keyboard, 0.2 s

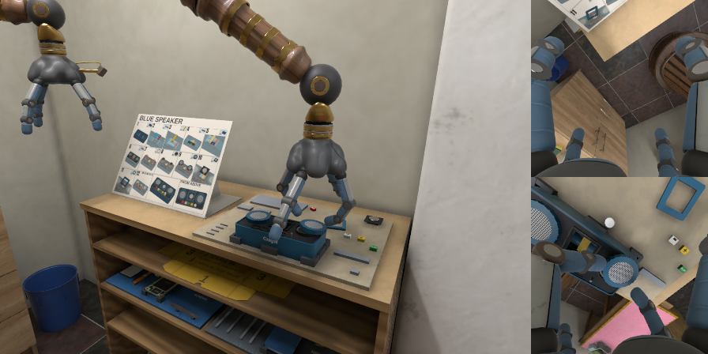R 108 285 625, 0 100 0, 79 0 -61, 58, tips 0 -39 170, 146 0 158, 0 39 170, -146 0 158. L -568 111 874, 0 100 0, 95 0 -30, 195, tips 0 110 179, 110 0 179, 0 -110 179, -110 0 179. Camera 373, 0 29 96, 100 -1 0

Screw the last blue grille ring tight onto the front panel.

R> d4 f7 s2 k1 e1 j5
